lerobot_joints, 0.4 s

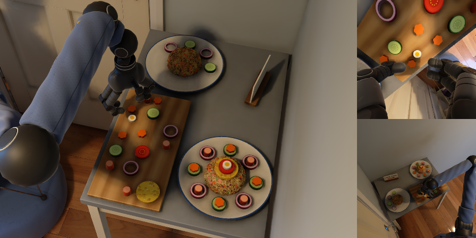R joints 2 118 19 133 -83 35 -35, 457 -476 71, 0 1 -100, -99 10 1, 47, tips 0 -36 159, 15 34 160, -15 34 160. Torso joints 389. Base. Camera 54 -1270 1181, 36 48 -80, 81 -58 2
{"j1.pos": 1.8, "j2.pos": 118.5, "j3.pos": 19.1, "j4.pos": 133.0, "j5.pos": -83.4, "j6.pos": 34.8, "j7.pos": -34.6, "grip.pos": 31, "thumb_x.pos": 0.0, "thumb_y.pos": -35.6, "thumb_z.pos": 158.8, "index_x.pos": 15.2, "index_y.pos": 33.9, "index_z.pos": 160.3, "middle_x.pos": -15.2, "middle_y.pos": 34.3, "middle_z.pos": 160.4, "t1.pos": 388.9, "forward.pos": 0.0, "left.pos": 0.0, "turn_left.pos": 0.0}

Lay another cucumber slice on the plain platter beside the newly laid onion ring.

{"j1.pos": 16.7, "j2.pos": 120.8, "j3.pos": 2.8, "j4.pos": 134.9, "j5.pos": -82.2, "j6.pos": 35.5, "j7.pos": -38.6, "grip.pos": 31, "thumb_x.pos": 0.0, "thumb_y.pos": -35.4, "thumb_z.pos": 158.4, "index_x.pos": 15.2, "index_y.pos": 33.8, "index_z.pos": 160.4, "middle_x.pos": -15.2, "middle_y.pos": 34.0, "middle_z.pos": 160.0, "t1.pos": 388.2, "forward.pos": 0.0, "left.pos": 0.0, "turn_left.pos": 0.0}
